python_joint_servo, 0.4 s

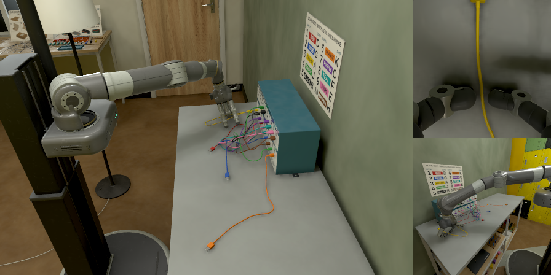R joints -24 92 64 47 114 -77 2, 641 525 6, 25 0 -97, 6 -100 1, 13, tips 0 -19 158, 30 122 159, 0 17 160, -30 125 157. Torso joints 890. Base. Camera 510 -1015 893, 0 83 -55, 100 -4 -5
arm.servo_j([-0.422, 1.605, 1.126, 0.814, 1.981, -1.347, 0.035])
arm.gripper.move(0.013)
arm.move_thumb(0.000, -0.019, 0.158)
arm.move_index(0.030, 0.122, 0.159)
arm.move_middle(0.000, 0.017, 0.160)
arm.move_ring(-0.030, 0.125, 0.157)
torso.move(0.890)
base.move(0.000, 0.000, 0.000)

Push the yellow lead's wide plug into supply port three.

arm.servo_j([-0.419, 1.607, 1.121, 0.821, 1.973, -1.337, 0.040])
arm.gripper.move(0.007)
arm.move_thumb(0.000, -0.015, 0.158)
arm.move_index(0.030, 0.124, 0.157)
arm.move_middle(0.000, 0.013, 0.160)
arm.move_ring(-0.030, 0.124, 0.157)
